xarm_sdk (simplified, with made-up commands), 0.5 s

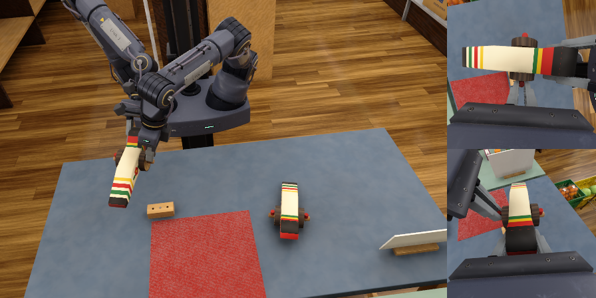R 461 -155 1007, 68 -18 -71, -25 -97 0, 48. L 532 -116 1016, -5 -24 -97, -96 26 -1, 11. Base. Camera 1282 38 1717, -73 5 -69, 11 99 -5
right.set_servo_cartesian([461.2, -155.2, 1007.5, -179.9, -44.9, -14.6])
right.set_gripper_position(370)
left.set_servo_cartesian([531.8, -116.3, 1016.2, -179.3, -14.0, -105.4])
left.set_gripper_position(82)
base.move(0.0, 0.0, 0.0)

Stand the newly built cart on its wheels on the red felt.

right.set_servo_cartesian([461.1, -155.3, 1008.2, -180.0, -45.3, -14.6])
right.set_gripper_position(292)
left.set_servo_cartesian([531.7, -116.2, 1012.4, -179.3, -14.0, -105.4])
left.set_gripper_position(182)
base.move(-0.1, -0.1, 0.0)
